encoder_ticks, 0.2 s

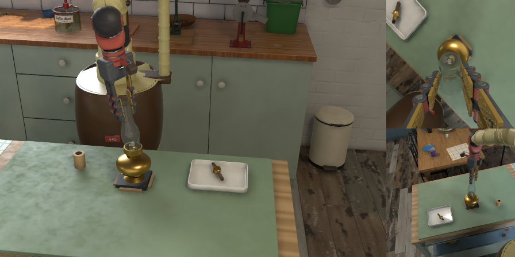R joints -9 13 20 85 8 67 140, 591 123 276, -11 11 -99, 70 -70 -15, 36. Torso joints 257. Camera 1862 338 914, -88 -1 -48, -2 100 2
1947,2195,2276,3016,2138,2811,3646,36,257

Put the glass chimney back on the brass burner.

1932,2177,2283,3034,2117,2784,3668,27,257
